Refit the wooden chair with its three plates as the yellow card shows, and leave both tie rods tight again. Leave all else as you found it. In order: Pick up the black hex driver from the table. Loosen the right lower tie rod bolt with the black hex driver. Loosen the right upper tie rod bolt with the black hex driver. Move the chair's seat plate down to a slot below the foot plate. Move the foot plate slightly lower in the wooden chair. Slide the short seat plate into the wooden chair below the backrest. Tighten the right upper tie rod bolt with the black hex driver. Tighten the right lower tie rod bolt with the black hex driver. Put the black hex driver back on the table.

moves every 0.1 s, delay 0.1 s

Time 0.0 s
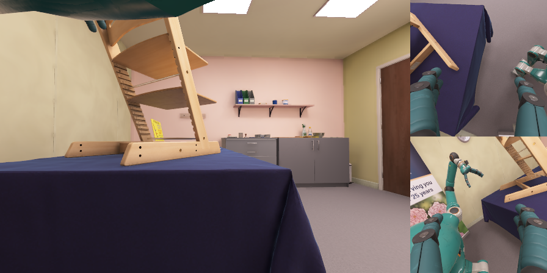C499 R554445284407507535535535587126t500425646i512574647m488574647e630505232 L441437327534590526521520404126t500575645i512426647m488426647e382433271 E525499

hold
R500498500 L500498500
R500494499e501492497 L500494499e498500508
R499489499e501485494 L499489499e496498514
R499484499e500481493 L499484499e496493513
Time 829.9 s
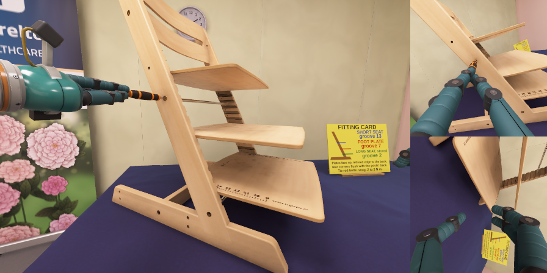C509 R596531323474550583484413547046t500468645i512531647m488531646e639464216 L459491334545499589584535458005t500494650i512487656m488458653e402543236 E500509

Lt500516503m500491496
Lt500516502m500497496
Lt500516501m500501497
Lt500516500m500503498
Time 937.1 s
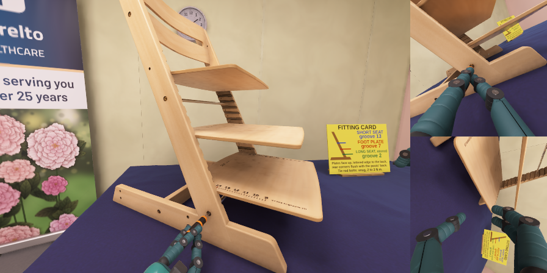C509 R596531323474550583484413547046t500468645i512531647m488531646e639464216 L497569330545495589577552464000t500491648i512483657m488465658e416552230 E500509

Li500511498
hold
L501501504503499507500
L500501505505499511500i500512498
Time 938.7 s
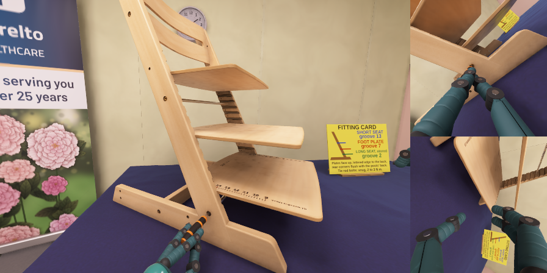C509 R596531323474550583484413547046t500468645i512531647m488531646e639464216 L496570331546495589562573472000t500491648i512487656m488465658e415551231 E500509

L500502504502499504500i500501500
L501501504i500502500
Lt500465469i500498500
L501501504501500503500
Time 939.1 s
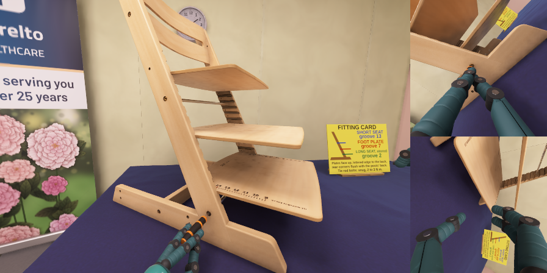C509 R596531323474550583484413547046t500468645i512531647m488531646e639464216 L496570331546494589558577475000t500491648i512487657m488464658e415551232 E500509

L500502505503500507500t500465470i500496500
L499502505506499511500i500493501
L500502505505499509500i500495501
hold
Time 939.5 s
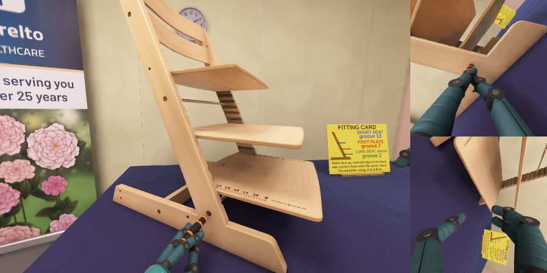C509 R596531323474550583484413547046t500468645i512531647m488531646e639464216 L495571331546494589553582478000t500491648i512489656m488464658e415551232 E500509

L501500504501500503500t500466471
Li500494501
Li500493501
L501500504502500503500i500493501
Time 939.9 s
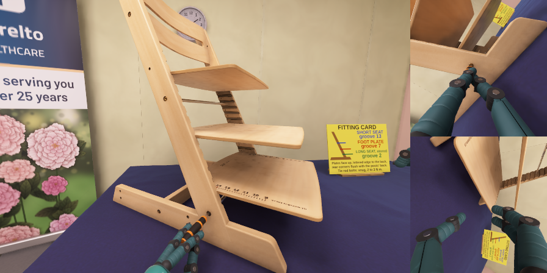C509 R596531323474550583484413547046t500468645i512531647m488531646e639464216 L495571331546495589551583479000t500491648i512488656m488464658e415551232 E500509

L500501505504500507500i500492501e499497507
L499502505506500511500
L499501505505500509500
L500501505503500506500t500463474
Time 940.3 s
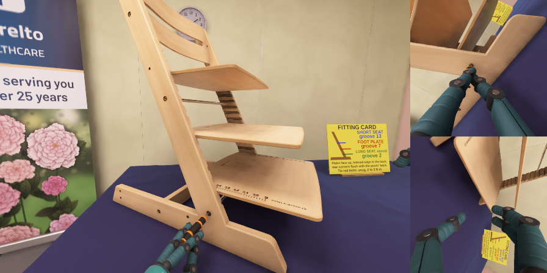C509 R596531323474550583484413547046t500468645i512531647m488531646e639463216 L495571331546494589546587482000t500491648i512487656m488464658e415551233 E500509

hold
hold
L499500506505500508500t500466476
L498500506508500512500t500468477
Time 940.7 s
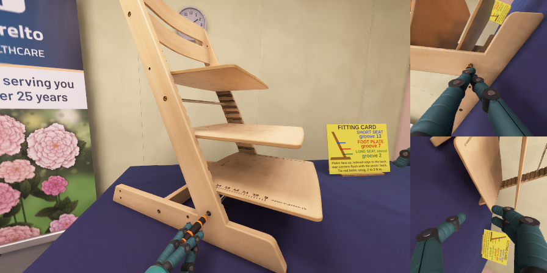C509 R596531323474550583484413547046t500468645i512531647m488531646e639463216 L495572331546495588544588482000t500490649i512486657m488463657e415551233 E500509

L498500506507500510500m500568478
Lt500468477i500494501m500566479
hold
hold
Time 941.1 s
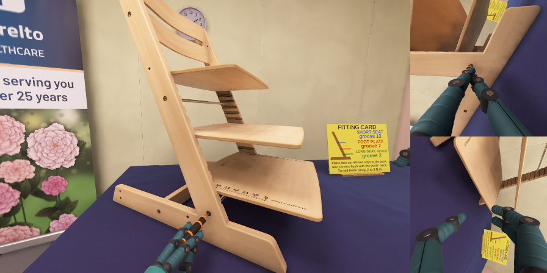C509 R596531323474550583484413547046t500468645i512531647m488531646e639463216 L494572332547494588536592487000t500490649i512485657m488463657e414550233 E500509

L499500506505499509500
L498500506508499513500t500467476i500495500
L498500506507500511500i500494500
hold
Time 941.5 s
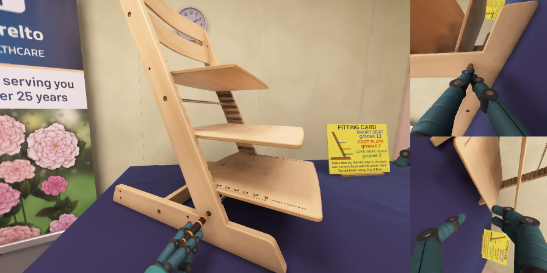C509 R596531323474550583484413547046t500468645i512531647m488531646e639463216 L494572332547494588530595490000t500490649i512484657m488464658e414551233 E500509

Li500495500m500566479
hold
L499500505503499505500t500466476i500494500
L498500505505499509500t500466475i500493500
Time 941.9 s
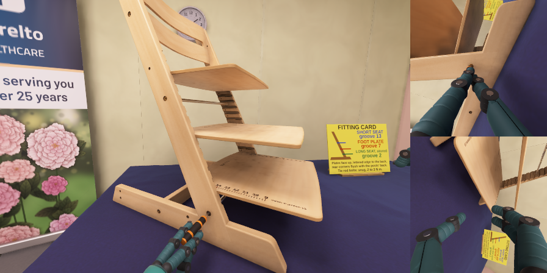C509 R596531323474550583484413547046t500468645i512531647m488531646e639463216 L494572332548493588528596492000t500490649i512484657m488464658e414550234 E500509

L498500506507498513500
L498499506506498511500i500492500
Li500491500
Li500490501
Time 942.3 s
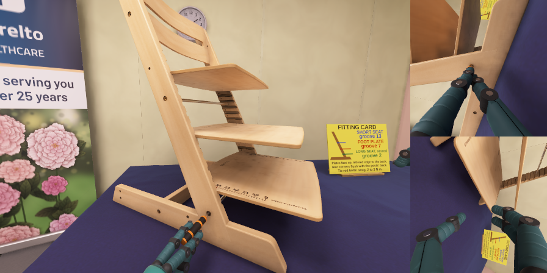C509 R596531323474550583484413547046t500468645i512531647m488531646e639463216 L493572332548493587520598497000t500490649i512484657m488464658e413550234 E500509

Lt500465474
L499499505502498505500i500489500m500567478
L498499506505498509500t500465474i500487500m500566479
L498499506507498513500t500467470m500567479
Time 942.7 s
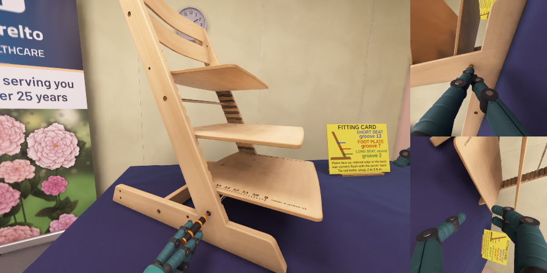C509 R596531323474550583484413547046t500468645i512531647m488531646e639463216 L493572332548493587519598497000t500490649i512483657m488463657e413550234 E500509

L498499506505498511500t500468470m500568478
Lt500467470i500486500m500566479
Lt500462472i500485500m500567478
L499500505501499502500t500465470m500566479
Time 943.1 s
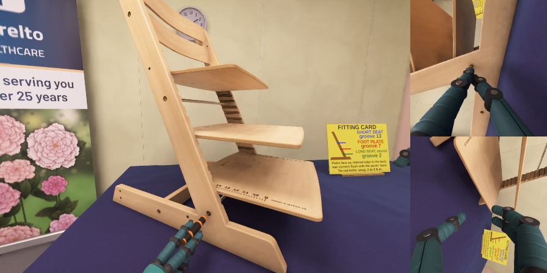C509 R596531323474550583484413547046t500468645i512531647m488531646e639463216 L493572333548493587508600503000t500491648i512484657m488464658e413550234 E500509

Lt500464467i500484500m500567478
Lt500465467i500483500
L500499504499499499500t500465468i500482500m500566479
L502498503495499491500t500466470m500567478e502499503
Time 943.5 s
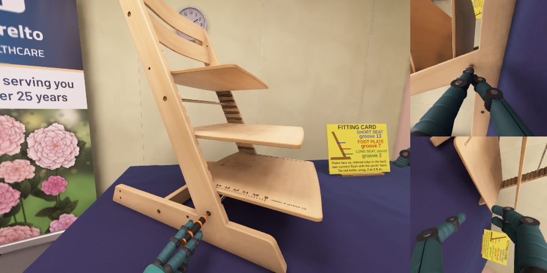C509 R596531323474550583484413547046t500468645i512531647m488531646e639463216 L493572333548493587507600504000t500490648i512483657m488463658e413550234 E500509

L505498502491500484500t500465469i500481500m500566479
L504498502493500488500t500469473m500568478
Lt500469474i500481500m500567479
Lt500470474m500568478
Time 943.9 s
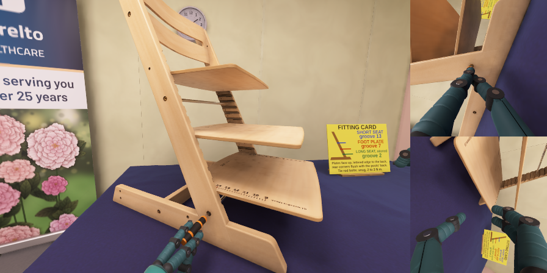C509 R596531323474550583484413547046t500468645i512531647m488531646e639464216 L494572332547493588523597495000t500491648i512485657m488463657e414550234 E500509

Lt500471475i500481501m500566479
L502499503498500498500m500567478
L504499502494500490500
L505498501490500482500t500469474m500566479
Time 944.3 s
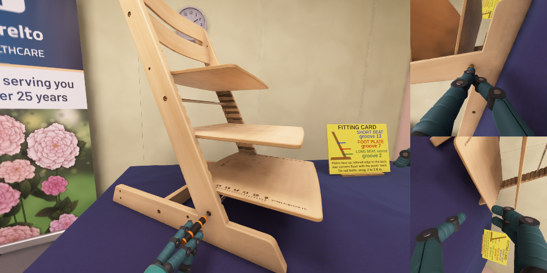C509 R596531323474550583484413547046t500468645i512531647m488531646e639464216 L494572332547493588524597495000t500492647i512486657m488464658e414550234 E500509

L505499501492500486500i500480501
L503499502t500471476i500479501
Lt500470475
Lt500471477i500479501
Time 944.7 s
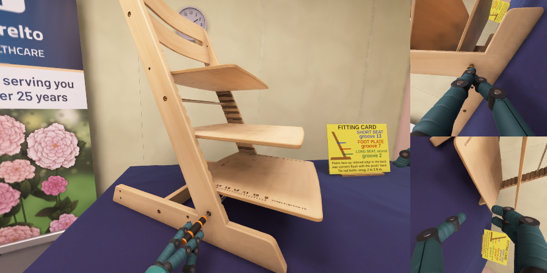C509 R596531323474550583484413547046t500468645i512531647m488531646e639464216 L495571332546493588539591487000t500492647i512487657m488464658e415551233 E500509

L502499502498500497500t500469474
L504499502493500489500
L506498501489500482500t500471476
L505498501492500486500t500470475i500478501
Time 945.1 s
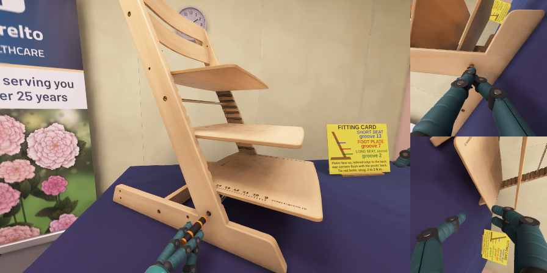C509 R596531323474550583484413547046t500468645i512531647m488531646e639464216 L495571332546494589544588483000t500491647i512487656m488464657e415551232 E500509

L504499502496501493500t500471477i500479501
Lt500469475i500477501
Lt500469474i500480501
L503500502498500497500t500471476i500477501
